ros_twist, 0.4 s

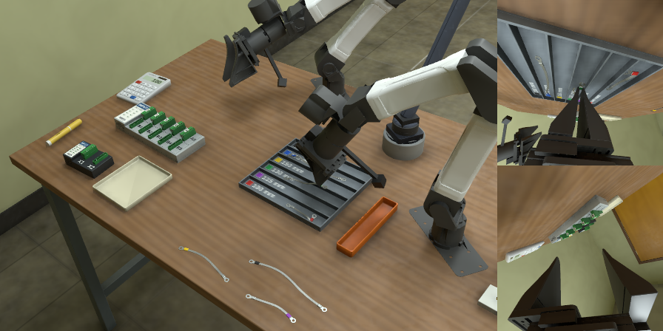R 358 -304 114, 92 14 -37, -2 95 31, 75. L 255 91 45, 30 -42 -86, 82 57 0, 5. Camera 610 959 878, -17 -75 -64, -96 28 -8

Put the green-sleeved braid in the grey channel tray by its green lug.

right_twist: {linear: {x: 0.000, y: 0.000, z: 0.000}, angular: {x: 0.00, y: 0.00, z: 0.00}}
right_gripper: {position: 0.075}
left_twist: {linear: {x: -0.006, y: 0.009, z: -0.007}, angular: {x: -0.01, y: -0.01, z: 0.00}}
left_gripper: {position: 0.000}
